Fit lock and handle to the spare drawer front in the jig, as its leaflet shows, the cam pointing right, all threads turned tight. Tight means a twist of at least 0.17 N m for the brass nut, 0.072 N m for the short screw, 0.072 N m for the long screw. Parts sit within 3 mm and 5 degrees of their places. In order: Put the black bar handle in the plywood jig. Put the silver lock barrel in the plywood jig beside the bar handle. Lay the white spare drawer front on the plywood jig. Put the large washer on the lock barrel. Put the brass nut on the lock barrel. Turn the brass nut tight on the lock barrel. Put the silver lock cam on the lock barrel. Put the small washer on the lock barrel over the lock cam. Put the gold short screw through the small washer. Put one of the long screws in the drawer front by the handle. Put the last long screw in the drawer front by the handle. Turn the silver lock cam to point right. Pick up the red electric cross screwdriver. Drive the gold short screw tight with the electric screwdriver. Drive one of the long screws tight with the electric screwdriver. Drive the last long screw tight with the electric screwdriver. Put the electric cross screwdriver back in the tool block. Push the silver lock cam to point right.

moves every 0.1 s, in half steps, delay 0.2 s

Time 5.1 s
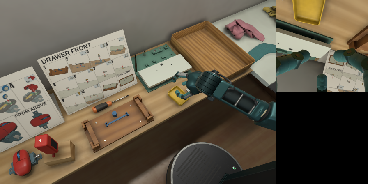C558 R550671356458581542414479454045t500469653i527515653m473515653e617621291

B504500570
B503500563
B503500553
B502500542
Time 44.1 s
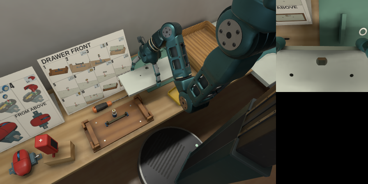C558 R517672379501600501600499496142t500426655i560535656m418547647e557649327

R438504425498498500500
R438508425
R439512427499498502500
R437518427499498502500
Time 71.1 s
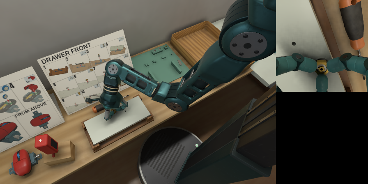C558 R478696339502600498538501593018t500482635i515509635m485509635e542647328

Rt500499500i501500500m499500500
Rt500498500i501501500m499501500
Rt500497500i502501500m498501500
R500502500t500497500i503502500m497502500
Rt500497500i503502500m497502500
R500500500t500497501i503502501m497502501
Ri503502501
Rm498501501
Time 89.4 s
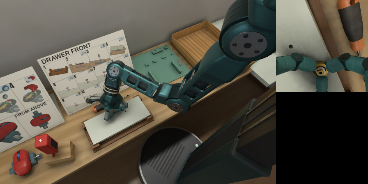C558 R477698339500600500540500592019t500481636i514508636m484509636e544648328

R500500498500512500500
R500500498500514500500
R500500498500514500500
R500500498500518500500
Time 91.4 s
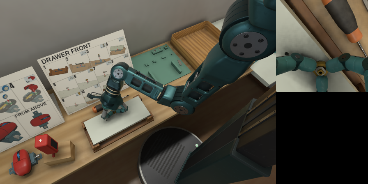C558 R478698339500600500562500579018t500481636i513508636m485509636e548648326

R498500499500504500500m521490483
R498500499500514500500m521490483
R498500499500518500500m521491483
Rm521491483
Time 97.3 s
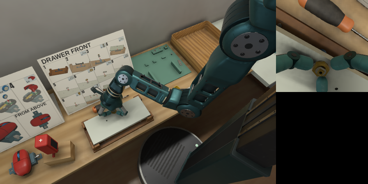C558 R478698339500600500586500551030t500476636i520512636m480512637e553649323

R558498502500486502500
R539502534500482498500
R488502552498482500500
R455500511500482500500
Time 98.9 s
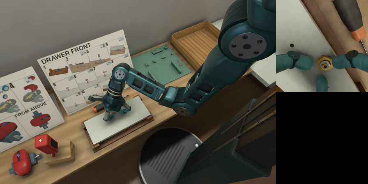C558 R481698338500600501553500585032t500476636i522512637m479512637e550649325

R480504445500484498500
R509500461500490500500
R516498506
R516498525
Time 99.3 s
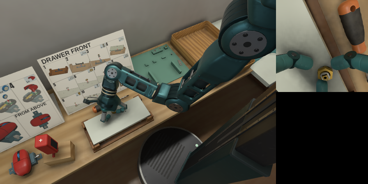C558 R475698335500600500542500591033t500476637i521512636m477514637e543647327

hold
hold
hold
hold
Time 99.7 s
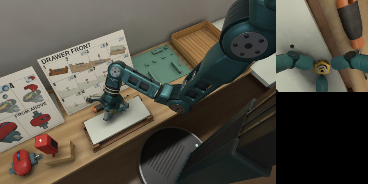C558 R477697339499600500542500591031t500476637i521512636m480512636e545648327

R500500498
R500500500500488500500
R500502500500468500500
R500502500500454498500
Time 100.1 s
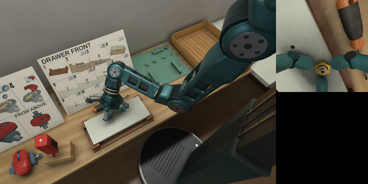C558 R477697338500600500542500591031t500476637i521512636m480512636e545648327

R498502499500448498500
R500502498500458500500
R500500498500480500500
hold
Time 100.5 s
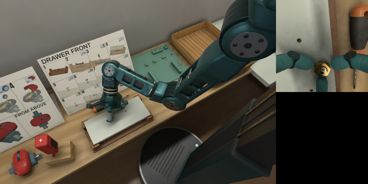C558 R477698338500600500510500599031t500476637i521512636m480512636e540647329

hold
hold
Rt500504500i496498500m504498500
hold
Rt500504500i496498500m504498500
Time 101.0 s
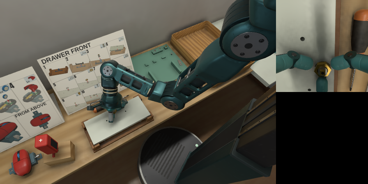C558 R477698338500600500505500600031t500476637i521512636m480512636e538646329

Rt500504500i496497500m499500500
Rt500504500i496498500m499500500
Rt500504500i496497500
Rt500501500i500500499
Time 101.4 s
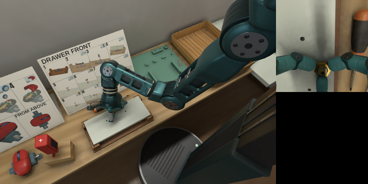C558 R477698338500600500506500600022t500481637i516509637m482510637e538646329

Rt500504496i493496494m508495495
Rt500509492i485492488m516491489
Rt500510492i485491488
Ri484491488m516491489
Rt500511492i482490486m518490487
Rt500513491i480489484m520489485
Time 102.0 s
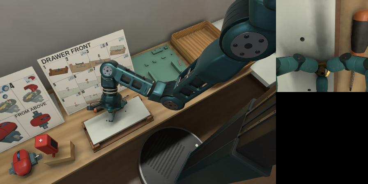C558 R477698338500600500505500600019t500484635i515508636m482510636e538646329

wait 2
R502502500500514500500
R502502500500528500500
R502502500500534500500
R502502500500534500500
R502502500500528500500
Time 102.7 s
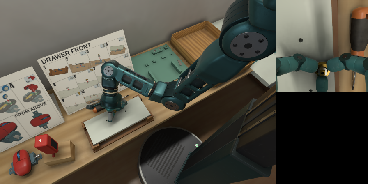C558 R477698338500600500514500599019t500484636i515508636m482510636e540647329

R502502500500520500500
R502502500500516500500
R502502500500516500500
R502502500500516500500
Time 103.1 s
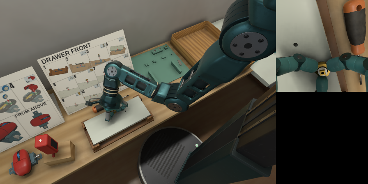C558 R477698338500600501530500595019t500484636i515509637m482510637e542647328

R500500500500498500500
hold
Ri480489482m521489483
hold
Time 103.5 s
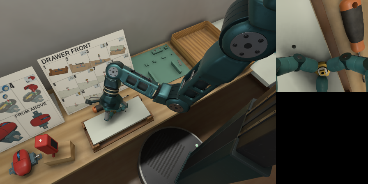C558 R477698338500600501534499594019t500484636i515509637m482510637e543647328

hold
R500500500500512500500
R500500500500520500500
R500500500500516500500
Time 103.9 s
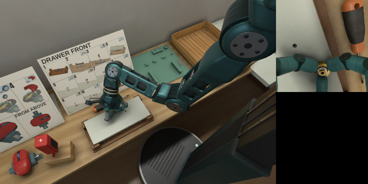C558 R477698338500600501534500594019t500484636i515509637m482510637e543647328

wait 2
Rt500509493i484491487m517491487
Rt500503498i494497496m506497496
Rt500499500i501500500m500500501
Rt500498500i501501500m499501500
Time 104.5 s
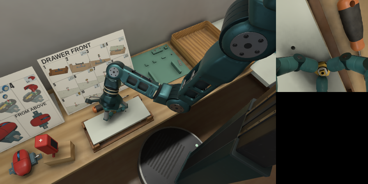C558 R477698338500600500541500591019t500484636i515509637m482511637e544648327

Rt500498500i502501500m498501500
Rt500497500i503502500m497502500
Rt500494500i506503500m496502500
Ri504503500m498501500
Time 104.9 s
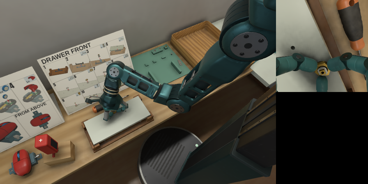C558 R477698338500600500542500591022t500482636i516509637m481511637e544648327

Rm500500499
Rm502499500
hold
Rt500500501m501499500
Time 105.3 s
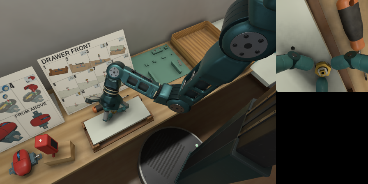C558 R477698338500600501542500591031t500476636i521512637m479512637e544648327

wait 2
R500492500t500494500i505503500m495503500
R502482501500500502500t500490502i509505503m490506503
R514462513502502508500t500487507i513508510m487508510
R531446527504504517500t500486514i509505511m490506512
R560444549509510537500i508504510m493504510
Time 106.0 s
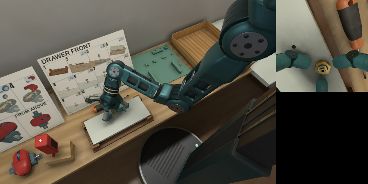C558 R477696338499600501542500591041t500471637i525514638m475514637e544648327

R582454566514516550500i504502505m496502505
R593464576519522545500t500497502
R592474580520526530500t500499500
R589484583514532513500
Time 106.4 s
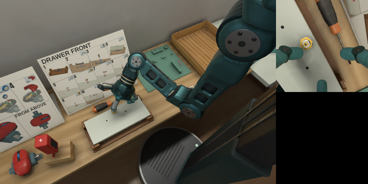C558 R487685348476597507548505588068t500458651i537521650m463521650e560649320

R587490586509538502500
R588494588505544497500
R591498587502552500500
R593500584500560502500
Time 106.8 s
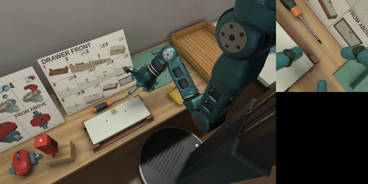C558 R506681365466591523565505576070t500457651i537521651m463522651e566648309

R593504584499568504500
R591510585500572508500
R589514585499576511500
R587518586486574512500
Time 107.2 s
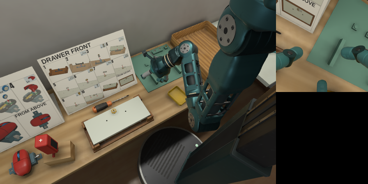C558 R526680383477591535590507543070t500457651i537521651m463522651e561648308

R587520586474570513500
R582522581463562515500
R574528574452556516500
R569534572444550516500
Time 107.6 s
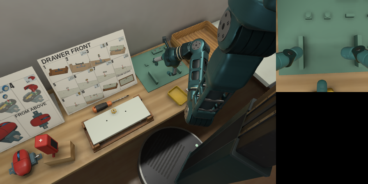C558 R542683398486592537599515498070t500457651i537521651m463522651e559649316

R563538565444542514500
R552536551455530511500
R535530535470518505500
R518518516486508501500
